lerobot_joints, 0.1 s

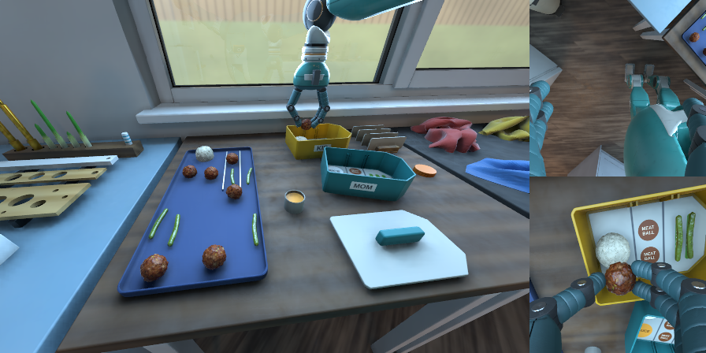R joints 53 86 -54 85 92 -77 144, 440 -512 97, -1 0 -100, -68 -73 0, 24, tips 0 -20 145, 12 21 146, -12 21 146. L joints 126 88 -74 121 -50 104 -24, 298 239 425, 0 0 -100, 0 -100 0, 126, tips 0 75 145, 12 -74 147, -12 -74 147. Torso joints 477. Base. Head -46 36. Camera 169 -63 267, 57 -58 -58, -72 -70 0
{"right_j1.pos": 52.9, "right_j2.pos": 86.0, "right_j3.pos": -53.7, "right_j4.pos": 84.6, "right_j5.pos": 92.4, "right_j6.pos": -77.3, "right_j7.pos": 144.2, "right_grip.pos": 19, "right_thumb_x.pos": 0.0, "right_thumb_y.pos": -19.9, "right_thumb_z.pos": 145.2, "right_index_x.pos": 11.5, "right_index_y.pos": 20.9, "right_index_z.pos": 146.3, "right_middle_x.pos": -11.5, "right_middle_y.pos": 21.1, "right_middle_z.pos": 146.1, "left_j1.pos": 126.3, "left_j2.pos": 87.9, "left_j3.pos": -74.1, "left_j4.pos": 121.2, "left_j5.pos": -49.9, "left_j6.pos": 103.6, "left_j7.pos": -24.0, "left_grip.pos": 100, "left_thumb_x.pos": 0.0, "left_thumb_y.pos": 75.1, "left_thumb_z.pos": 145.4, "left_index_x.pos": 11.5, "left_index_y.pos": -74.1, "left_index_z.pos": 146.5, "left_middle_x.pos": -11.5, "left_middle_y.pos": -74.1, "left_middle_z.pos": 146.5, "t1.pos": 477.3, "forward.pos": 0.0, "left.pos": 0.0, "turn_left.pos": 0.0, "pan.pos": -45.8, "tilt.pos": 35.6}

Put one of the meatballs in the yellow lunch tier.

{"right_j1.pos": 51.9, "right_j2.pos": 87.0, "right_j3.pos": -53.6, "right_j4.pos": 78.1, "right_j5.pos": 94.5, "right_j6.pos": -76.8, "right_j7.pos": 147.3, "right_grip.pos": 7, "right_thumb_x.pos": 0.0, "right_thumb_y.pos": -16.7, "right_thumb_z.pos": 144.0, "right_index_x.pos": 11.5, "right_index_y.pos": 18.7, "right_index_z.pos": 145.6, "right_middle_x.pos": -11.5, "right_middle_y.pos": 18.9, "right_middle_z.pos": 145.5, "left_j1.pos": 126.5, "left_j2.pos": 88.0, "left_j3.pos": -74.0, "left_j4.pos": 121.2, "left_j5.pos": -49.8, "left_j6.pos": 103.8, "left_j7.pos": -23.9, "left_grip.pos": 100, "left_thumb_x.pos": 0.0, "left_thumb_y.pos": 75.1, "left_thumb_z.pos": 145.4, "left_index_x.pos": 11.5, "left_index_y.pos": -74.1, "left_index_z.pos": 146.5, "left_middle_x.pos": -11.5, "left_middle_y.pos": -74.1, "left_middle_z.pos": 146.5, "t1.pos": 476.5, "forward.pos": -0.2, "left.pos": 0.0, "turn_left.pos": 0.0, "pan.pos": -45.8, "tilt.pos": 35.6}
